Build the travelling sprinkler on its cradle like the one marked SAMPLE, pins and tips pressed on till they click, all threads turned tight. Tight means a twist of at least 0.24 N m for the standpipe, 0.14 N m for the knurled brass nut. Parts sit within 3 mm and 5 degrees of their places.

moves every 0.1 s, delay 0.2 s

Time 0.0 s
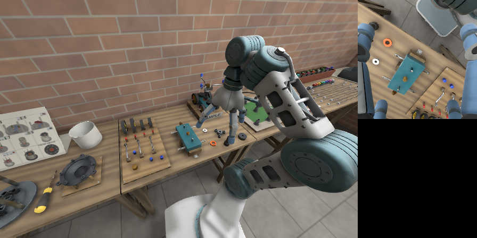C542 R545589339500600500401500484160t500407658i593500658m500593658r407500658e572557280 E491542

hold
R500497500
R500490500e500491500
R500482500e500482500
R500478500e500478500
R500479500e500479500
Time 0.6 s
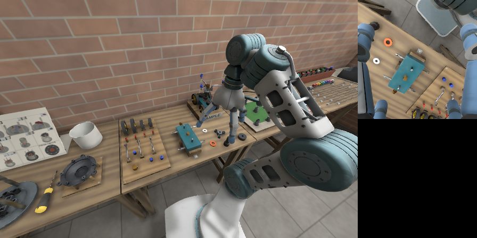C542 R545588339500600500401500484160t500407658i593500658m500593658r407500658e572558281 E491542

R500483500e501480499
hold
R500498500
hold
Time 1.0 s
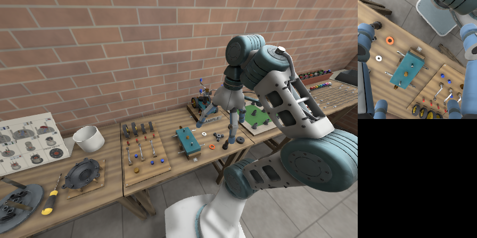C542 R545589339500600500401500484160t500407658i593500658m500593658r407500658e572558281 E491542

hold
hold
hold
B496500508
B489500522
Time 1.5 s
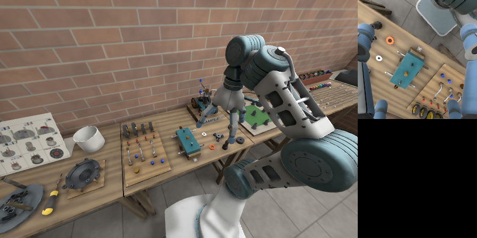C542 R545589339500600500401500484160t500407658i593500658m500593658r407500658e572557280 E491542

B482499540
R499499498 B476499553
B471498561
B469498565
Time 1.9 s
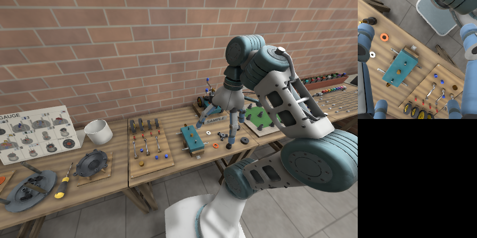C542 R545589339500600500401500484160t500407658i593500658m500593658r407500658e573557281 E491542

R500500499 B469498565
B472498558
B476499549
B482499536
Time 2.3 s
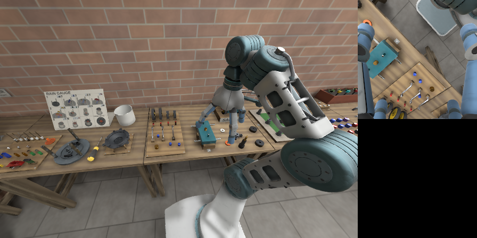C542 R545589339500600500401500484160t500407658i593500658m500593658r407500658e573557281 E491542

B489500521
B499500510
R501500502 B511500514
B524500531
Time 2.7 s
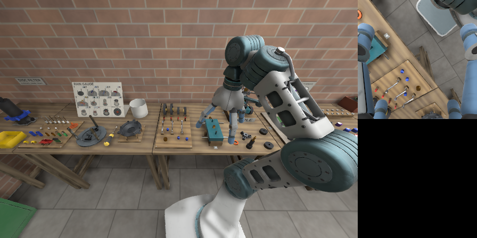C542 R545589339500600500401500484160t500407658i593500658m500593658r407500658e572557281 E491542

B535501550
R498501502 B542502561
B545503564
B543502559
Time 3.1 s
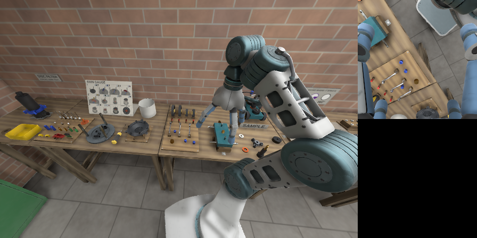C542 R545589339500600500401500484160t500407658i593500658m500593658r407500658e573557277 E491542

B536502549
B526501535
B513501518
R501499498
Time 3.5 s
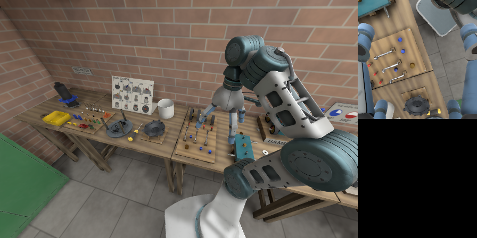C542 R545589339500600500401500484160t500407658i593500658m500593658r407500658e573557278 E491542

hold
hold
hold
R500500500
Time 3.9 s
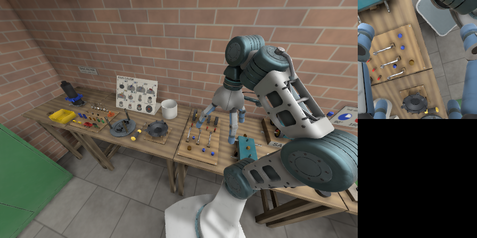C542 R545589339500600500401500484160t500407658i593500658m500593658r407500658e572557281 E491542

hold
hold
hold
E488501
E462503
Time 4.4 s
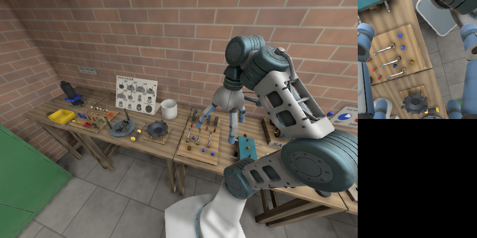C542 R545589339500600500401500484160t500407658i593500658m500593658r407500658e572557280 E491542

E429507
E399509
E381511
E379511
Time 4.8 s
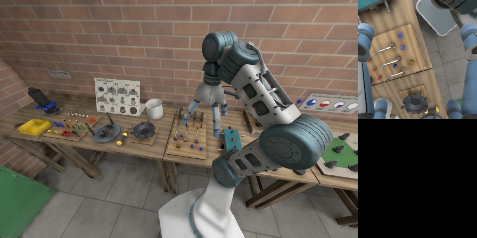C543 R523588345500600500406500465160t500407658i593500658m500593658r407500658e561556293 E480543

E395510
E426507
hold
hold
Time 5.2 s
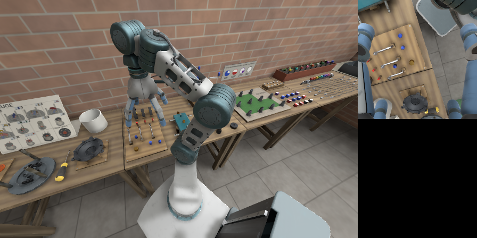C546 R465587341500600500435500424160t500407658i593500658m500593658r407500658e523555313 E451546

hold
hold
hold
hold
hold
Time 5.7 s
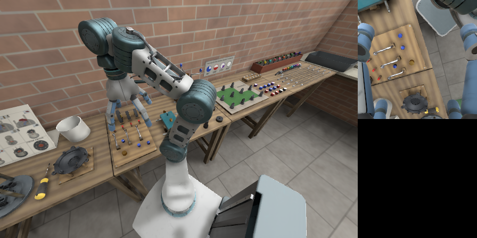C547 R455587337500600500442500419160t500407658i593500658m500593658r407500658e515555315 E446546

R504503503500502500500t500512500i488500500m500488500r512500500
R509507507500504500500
R518513514500508500500t500511500i489500500m500489500r511500500
R525518520500512500500t500510499i490500499m500490499r510500499
R530523525500515500500t500511500i490500500m500489500r510500500
R533525527500516500500t500511500i489500500m500489500r511500500
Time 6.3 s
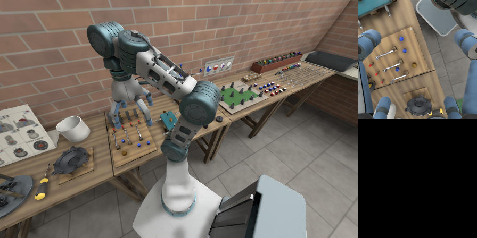C547 R459590340500600500437500422144t500419658i582500658m500582658r418500658e518556313 E446546

R534525528501517500500t500512500i489500500m500489500r511500500
R534525528501517500500t500511500i489500500m500489500r511500500
R533526527501517500500t500511500i489500500m500489500r511500500
R533526527501516499500t500512500i489500500m500489500r511500500
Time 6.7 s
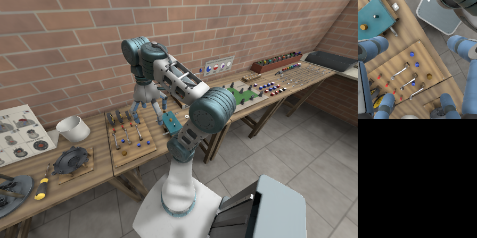C547 R472601351500600500421499439119t500432658i570500658m500570658r430500658e525556307 E446546

R533527527500516499500t500512500i489500500m500489500r511500500e504495498
R533528526500517500500t500512500i489500500m500489500r511500500e505494503
R534528526501517500500t500512500i488500500m500488500r512500500
R532529525501516500500t500513500i488500500m500488500r512500500
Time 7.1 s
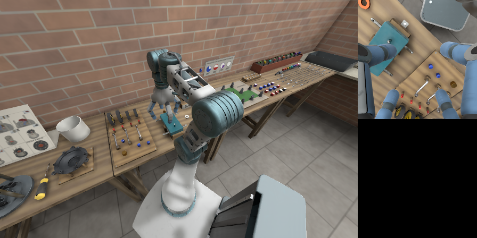C547 R486612363500600499408500460091t500447658i557500658m500557658r443500658e526555304 E446546

R531531525501515500500t500506500i487500500m500487500r513500500
R532532524501516500500t500505500i493500500m500494500r507500500
R532533523501516499500i494500500m500494500r506500500
R530535522501515499500t500504499i495500499m500495499r505500499
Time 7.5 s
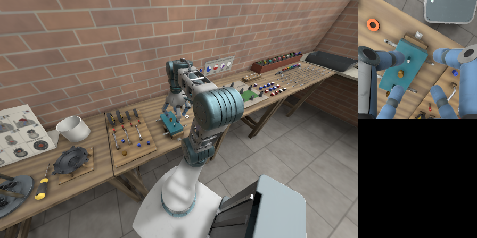C547 R500625374500600499401499483063t500461658i544500658m500543658r456500658e526554307 E446546

R530536522501515500500t500511496i485500495m500484495r515500495
R530536521501515500500t500501500i498500500m500498500r502500500
R529537521501515499500
R528537520501514499500t500494502
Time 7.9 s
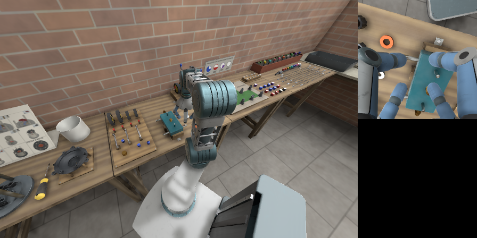C547 R514640383500600499400500506050t500466657i535500657m500535657r465500657e525553316 E446546

R527536519501513499500
R524532517501512500500t500499500i501500500m500501500r499500500
R516524512501508500500
R509515507501505499500
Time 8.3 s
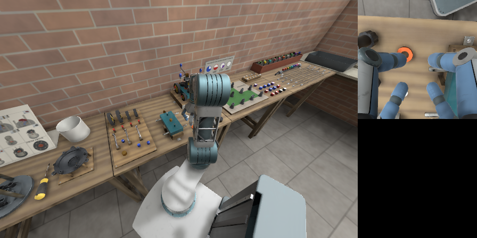C547 R526656392500600499404500527053t500464658i536500658m500536658r464500658e526555329 E446546

R503507503
hold
R500500500500500500500
hold
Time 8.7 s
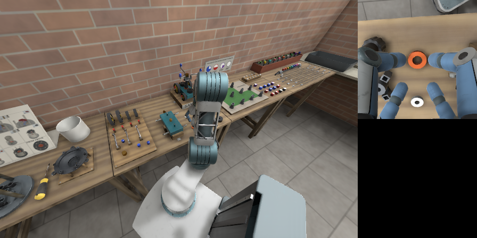C547 R531663395500600500406500535053t500464657i536500658m500536658r464500658e528557336 E446546

R500500500
R499503501
R499508501
R499517501
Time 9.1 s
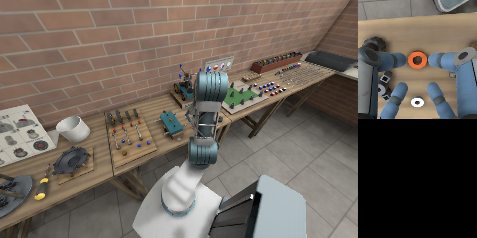C547 R531663395500600500406500535054t500464657i536500658m500536658r464500658e528557336 E446546

R499524501
R499525501
R500523500
R500518499
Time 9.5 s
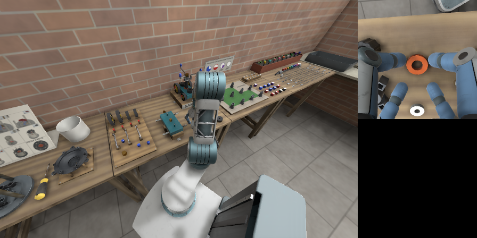C547 R531671396500600500406500535054t500464657i536500658m500536658r464500658e528559340 E446546

R500512500
R500507500
hold
hold
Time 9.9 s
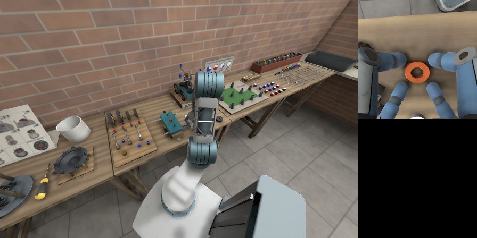C546 R531676396500600500406500535053t500464657i536500657m500536657r464500657e528561345 E446546

R500505500t500511500i489500500m500489500r511500500
R500503500
Rt500511500i489500500m500489500r511500500
Rt500513494i479500491m500479491r521500491
Rt500525485i462500476m500462476r538500476
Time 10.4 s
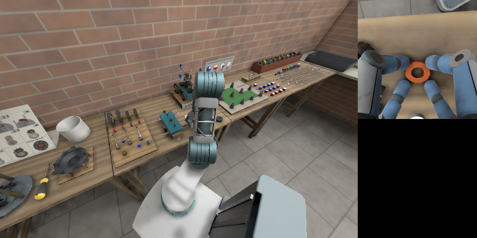C547 R531676396500600500406500535037t500472657i529500657m500528657r472500657e528560345 E446546

Rt500529482i457500469m500457469r543500469
R500503499t500523488i463500476m500463476r536500476
Rt500518490i468500479r531500479
Rt500519489i467500478r532500478
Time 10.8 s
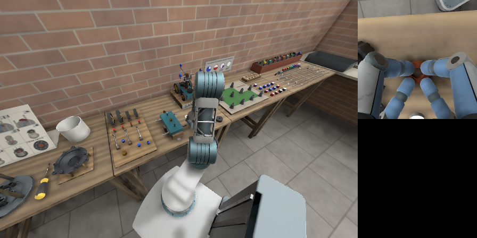C547 R531676396500600500406500535020t500481653i520500654m500520654r481500654e528560344 E446546

Ri466500477m500466477r533500477
Rt500520488i466500476m500466476r533500476
Rt500521488i465500475m500465475r534500475
Rt500521487i464500474m500464474r535500474
hold
R500504500
R500499500
R499491500
R493477500
R485466500e495491479
R473463500i465500475r535500475
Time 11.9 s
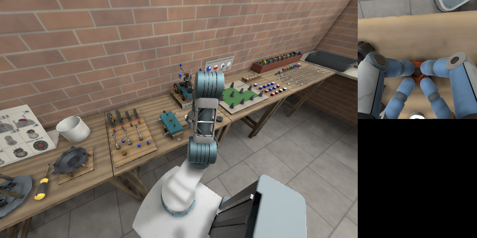C547 R530674395500600500406500535020t500481653i520500654m500520654r481500654e527560343 E446546

R464465500t500521488m500465475r534500475
R456469502
R452472502
R452475501
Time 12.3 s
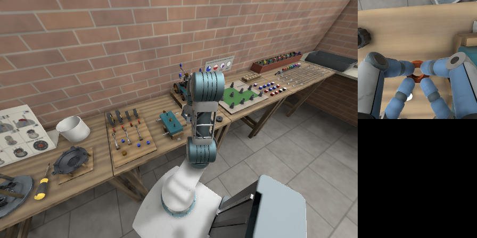C547 R520659396500600500406500535020t500481653i520500654m500520654r481500654e523556334 E446546

R452479501t500520488i466500476m500466476r533500476
R454488501
R458497501t500519489i467500477m500467477r532500477
R472506501
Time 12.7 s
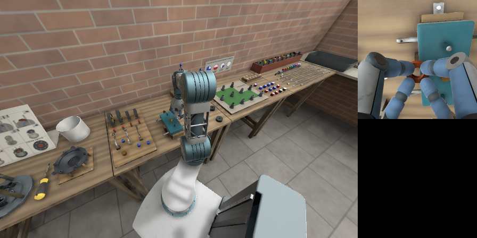C547 R500649396500600500406500535020t500481653i520500654m500520654r481500654e515554332 E446546

R486510500
R496507500
hold
hold
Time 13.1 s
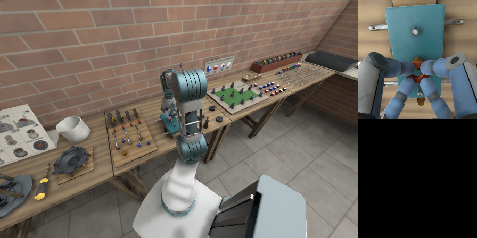C547 R487650396501600500406501535020t500481653i520500654m500520654r481500654e509555334 E446546

R501500500
hold
hold
R500501500
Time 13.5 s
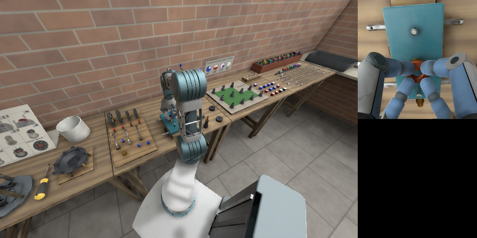C547 R487650396500600500406500535020t500481653i520500654m500520654r481500654e509555335 E446546

R501504500
R501506500
R501506500
R501506500
R500506500
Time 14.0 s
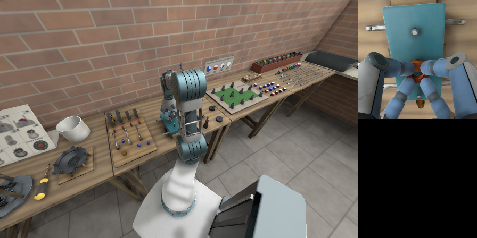C547 R487652396500600500406500535020t500481653i520500654m500520654r481500654e509555335 E446546

R500505500
R500506500
R500509500
R500510500
